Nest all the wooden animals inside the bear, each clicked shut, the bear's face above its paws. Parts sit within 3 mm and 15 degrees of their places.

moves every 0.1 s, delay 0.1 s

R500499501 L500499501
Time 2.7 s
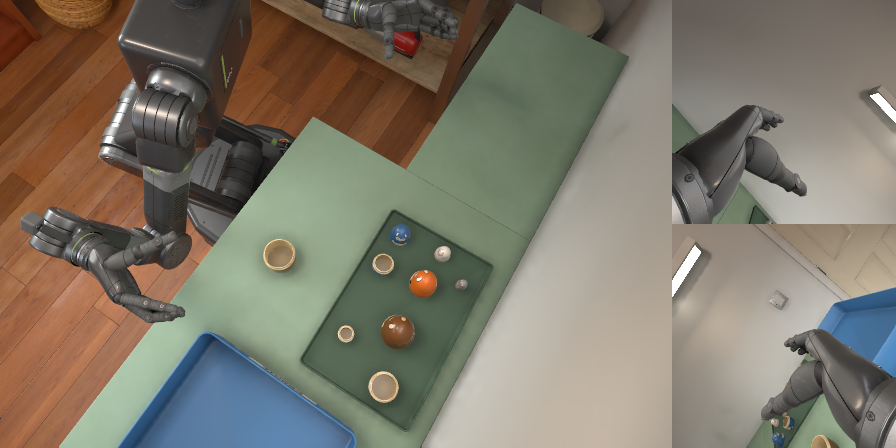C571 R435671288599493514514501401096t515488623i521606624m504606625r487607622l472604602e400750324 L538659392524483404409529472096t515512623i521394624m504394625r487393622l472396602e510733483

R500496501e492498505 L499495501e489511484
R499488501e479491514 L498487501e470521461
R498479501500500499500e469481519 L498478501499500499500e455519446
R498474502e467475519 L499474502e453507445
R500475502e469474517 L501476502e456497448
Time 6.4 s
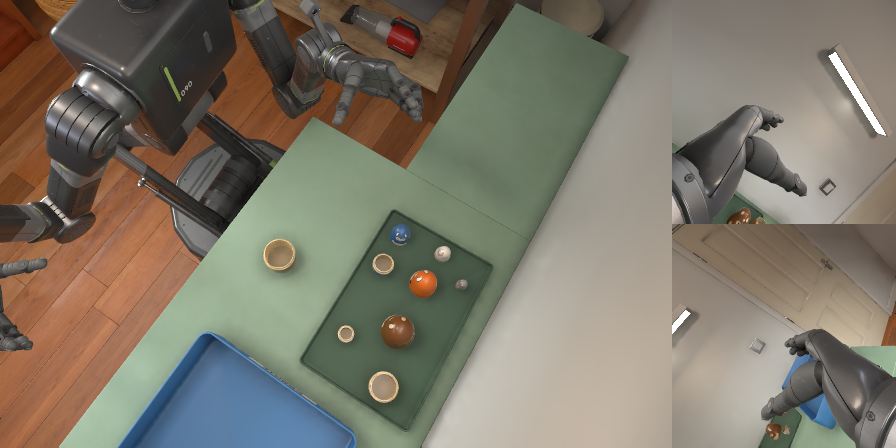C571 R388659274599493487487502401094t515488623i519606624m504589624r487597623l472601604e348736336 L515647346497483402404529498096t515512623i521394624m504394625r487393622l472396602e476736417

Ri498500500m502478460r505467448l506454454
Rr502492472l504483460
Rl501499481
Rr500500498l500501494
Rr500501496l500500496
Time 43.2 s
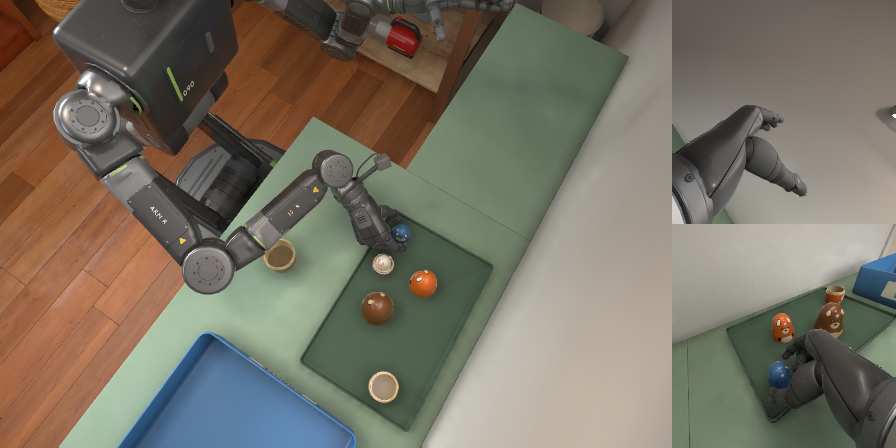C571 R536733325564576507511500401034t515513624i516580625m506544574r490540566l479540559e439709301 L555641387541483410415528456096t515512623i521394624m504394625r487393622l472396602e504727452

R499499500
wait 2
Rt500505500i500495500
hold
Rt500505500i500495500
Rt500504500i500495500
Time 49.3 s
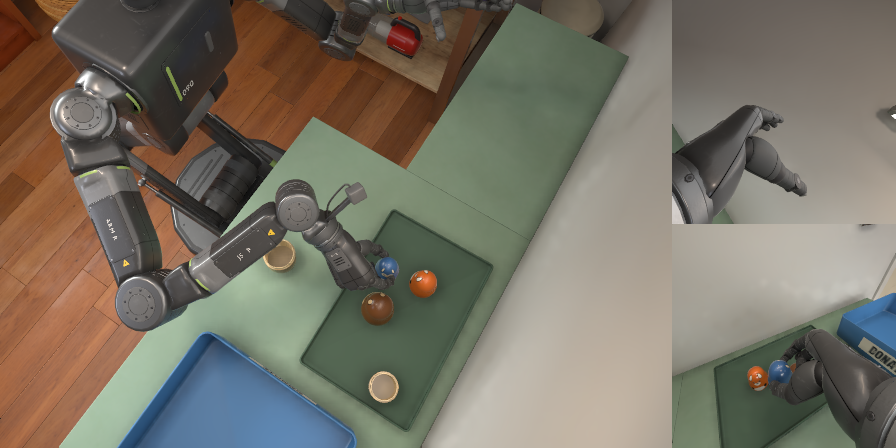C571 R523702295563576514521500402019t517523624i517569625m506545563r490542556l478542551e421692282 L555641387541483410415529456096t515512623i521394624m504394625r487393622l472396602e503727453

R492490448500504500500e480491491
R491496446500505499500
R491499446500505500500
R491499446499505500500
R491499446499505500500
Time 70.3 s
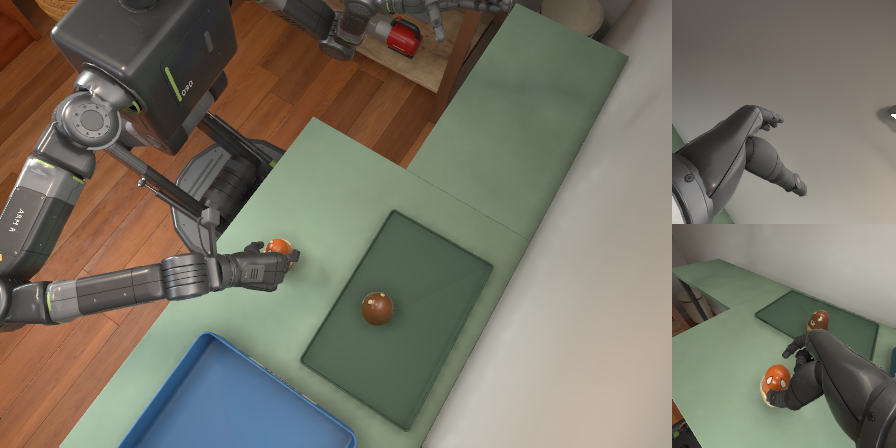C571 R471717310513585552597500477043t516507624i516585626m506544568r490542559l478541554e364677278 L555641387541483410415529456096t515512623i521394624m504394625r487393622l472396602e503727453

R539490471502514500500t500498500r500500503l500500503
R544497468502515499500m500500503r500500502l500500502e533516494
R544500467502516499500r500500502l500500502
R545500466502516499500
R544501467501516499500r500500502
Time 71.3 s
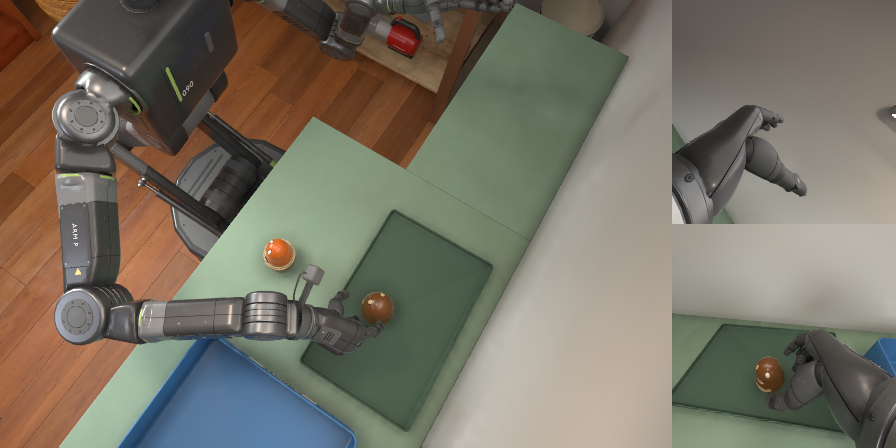C571 R514717278540580545574501433048t515503624i515590626m506543574r490541566l478540559e397692276 L555641387541483410415529456096t515512623i521394624m504394625r487393622l472396602e503727452

R507512501
R502505502
hold
hold
R499500501500500500500
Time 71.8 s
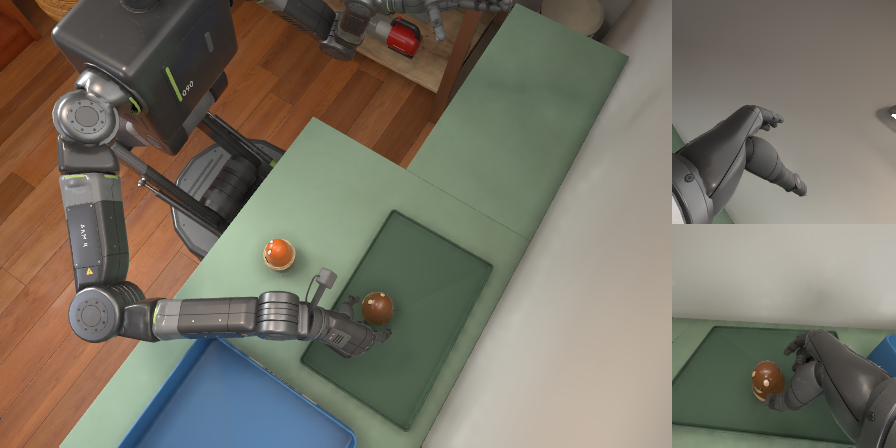C571 R518722278542580543572500430048t515503624i515590626m506543575r490541566l478540559e401695277 L555641387541483410415529456096t515512623i521394624m504394625r487393622l472396602e503727453

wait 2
R500498501
hold
R502501503
R505506506e504500501
R508510509
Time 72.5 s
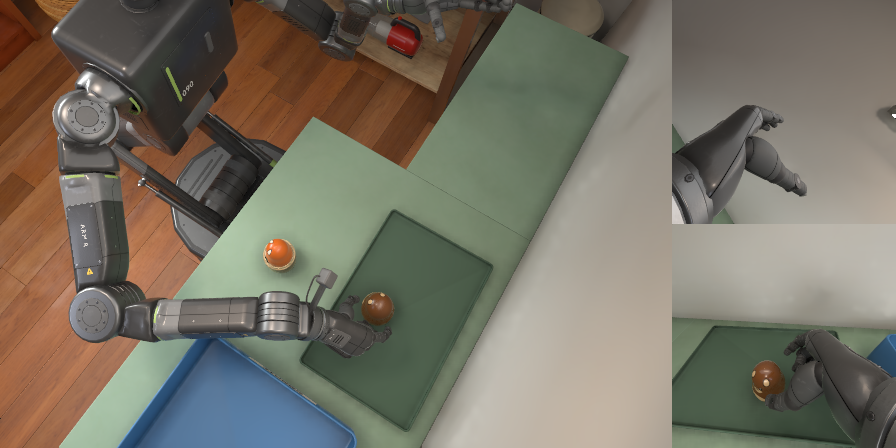C571 R518722278542580543572500430048t515503624i515590626m506543575r490541566l478540559e401695277 L555641387541483410415529456096t515512623i521394624m504394625r487393622l472396602e503727453

R509512510
R508513510
R506511508
R504506506
R501503503
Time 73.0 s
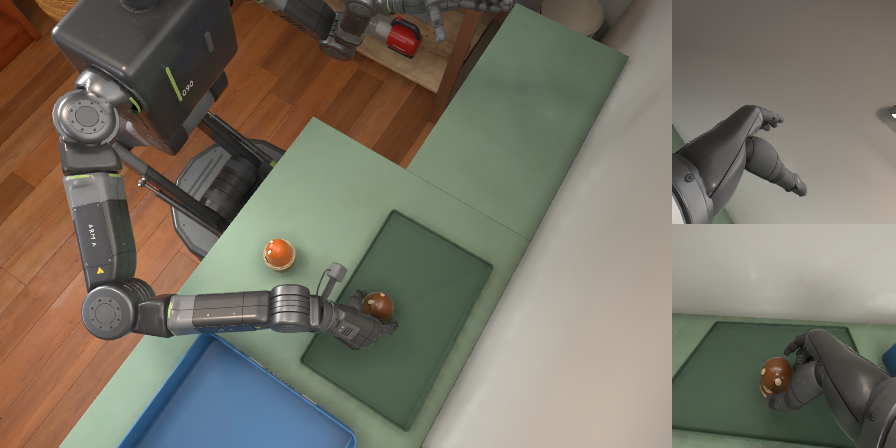C571 R522729283542580543572500430048t515503624i515590626m506543575r490541566l478540559e405698279 L555641387541483410415529456096t515512623i521394624m504394625r487393622l472396602e503727453

hold
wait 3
Rt500505500i500496500
hold
Ri500496500
Rt500504500i500496500
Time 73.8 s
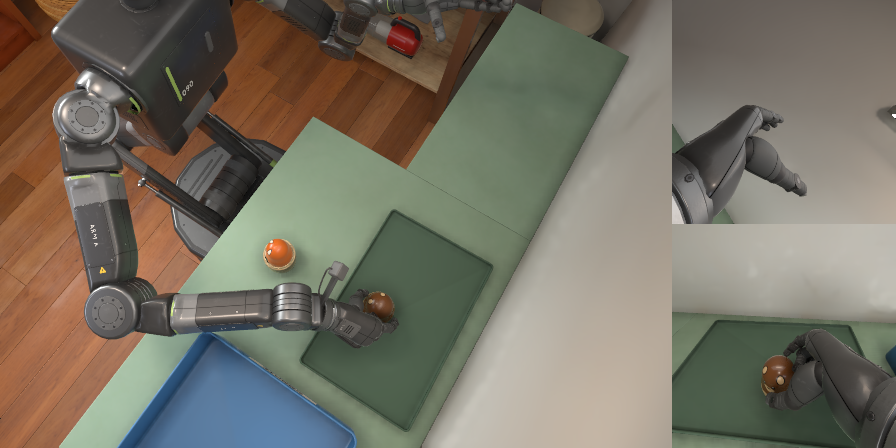C571 R522729283542580543572500430042t516507624i515586626m506543574r490541566l478540559e405698279 L555641387541483410415529456096t515512623i521394624m504394625r487393622l472396602e503727453

Rt500504500i500496500
Ri500496500
Rt500504500i500495500
Ri500495500
Rt500499500i500499500
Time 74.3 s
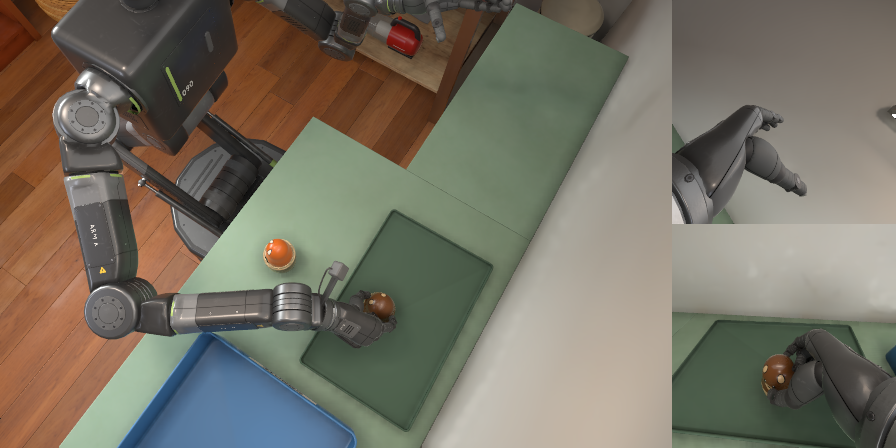C571 R522729283542580543572500430035t515512625i515580626m506543575r490541566l478540559e405698279 L555641387541483410415529456096t515512623i521394624m504394625r487393622l472396602e503727453

Rt500509499i501491499m500500499r500500499l501500499
Rt501519497i502482497m500500497r500500497l501500498
Rt501527495i502475494l501500497
R499494501m500500497r500500497
R497484503t502527495i503473494m500500497r500500497l500500498
R487475508500497500500m500500497l500500498
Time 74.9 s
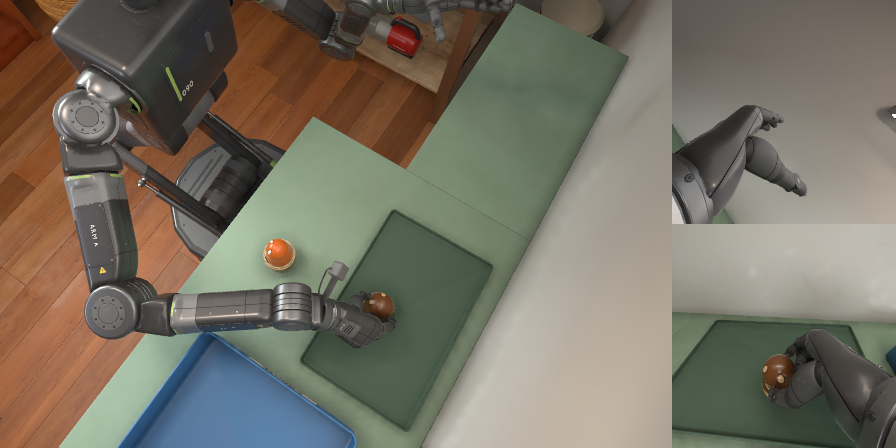C571 R522728283542580543572500430032t515513624i514578625m506543571r490541563l479540556e405697279 L555641387541483410415529456096t515512623i521394624m504394625r487393622l472396602e503727453

R474472515500492500500m500500497r500500497l500500498
R463472521500489500500t502528494m500500497l501501498
R459474524500488500500m500500497r500501497l500501498
R457474525500487500500
R457474525500487500500m500500497r500501497l500501498
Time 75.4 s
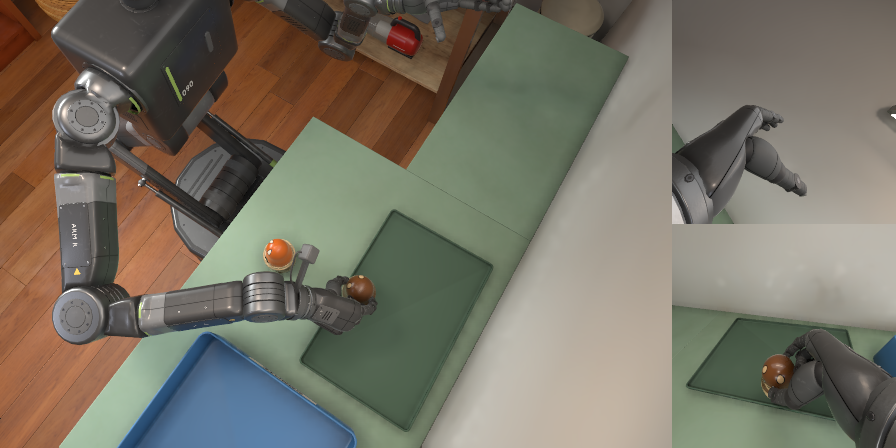C571 R509717290536580548580500440032t515514624i516578625m506543566r490541559l479541553e394692276 L555641387540483410415529456096t515512623i521394624m504394625r487393622l472396602e503727453

R458474525501487500500
R459475525501488500500
R464478522500489500500m500501499r500501499
R473483517500491500500
R483489511
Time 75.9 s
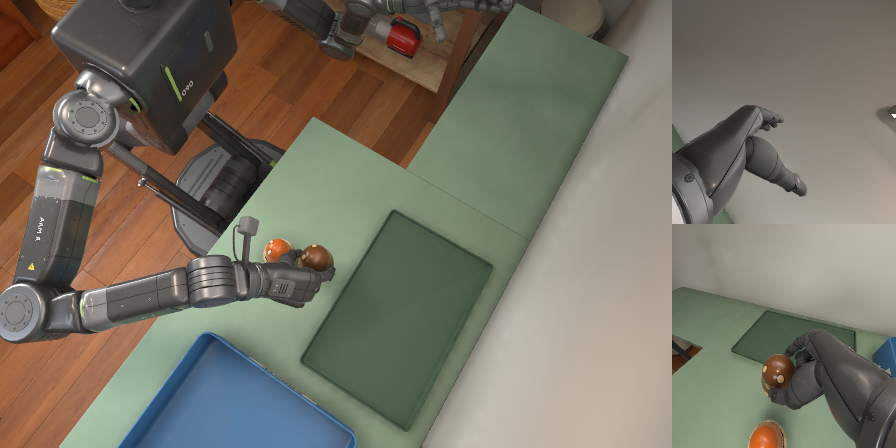C571 R488705302526580554590499457032t515514624i516578625m506544563r490542556l479541551e377683275 L555641387540483410415529456096t515512623i521394624m504394625r487393622l472396602e503727453

R493494506501497501500
R498497503
hold
hold
hold
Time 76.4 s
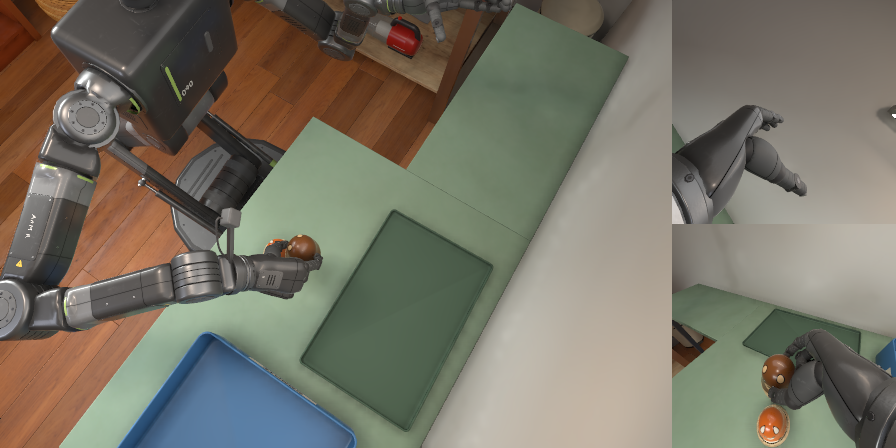C571 R484702305522580556593500462032t515514624i516578625m506544563r490542556l479542551e374681275 L555641387541483410415529456096t515512623i521394624m504394625r487393622l472396602e503727453

hold
Rt503527495m500501500r499501499
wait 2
R492499504
R483499507
R473499511
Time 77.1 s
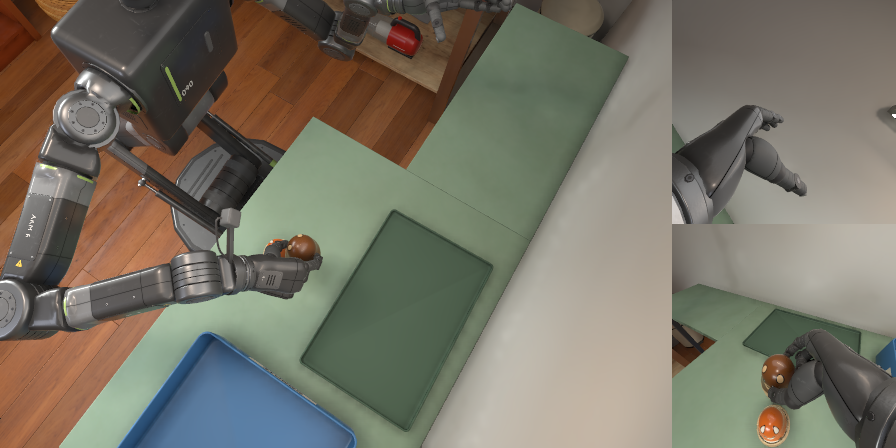C571 R483702306522580556593500462033t516514624i516578625m506545563r490543556l478542551e373680276 L555641387541483410415529456096t515512623i521394624m504394625r487393622l472396602e503727453

R469499513
R473500512
R480502508
R490508505500500500500
R497514502
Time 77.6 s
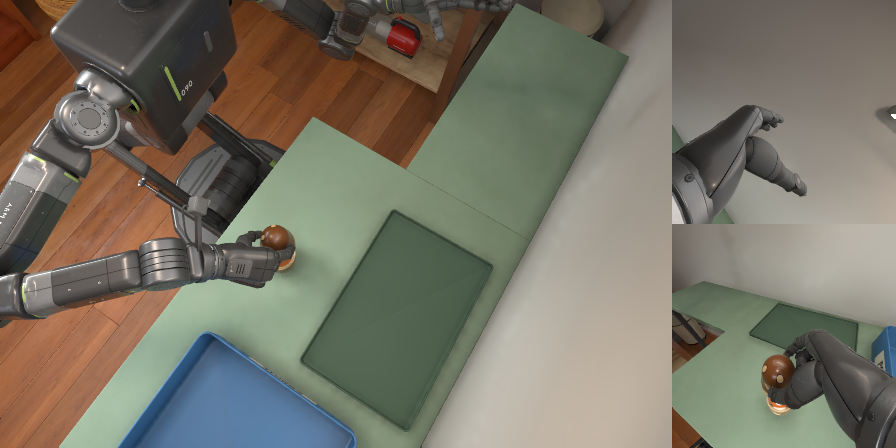C571 R469703310523580556592500462033t516514624i516578625m506545563r490543556l478542551e358670280 L555641387540483410415529456096t515512623i521394624m504394625r487393622l472396602e503727453

R500517501
R500517501
R500518501
R500517501
R500518501
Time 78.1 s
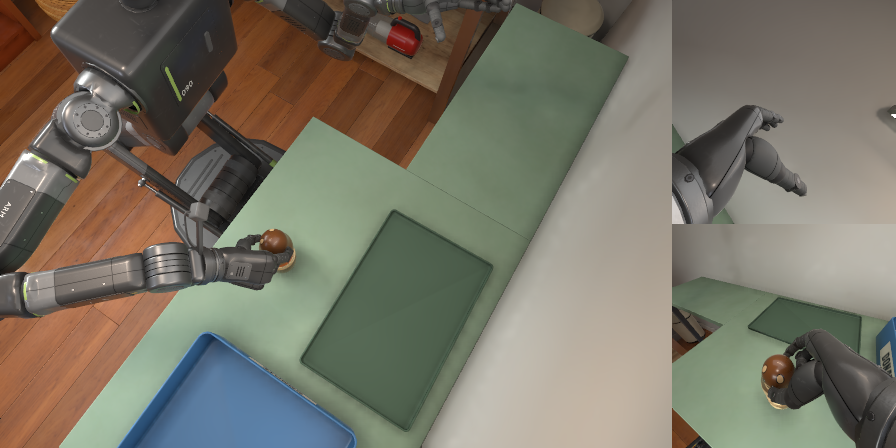C571 R469712311523580556593500462033t516514624i516578625m506545563r490543556l478542551e358671280 L555641387541483410415529456096t515512623i521394624m504394625r487393622l472396602e503727453

R500517501
R500514501
R500511501
R500511500
R500511501
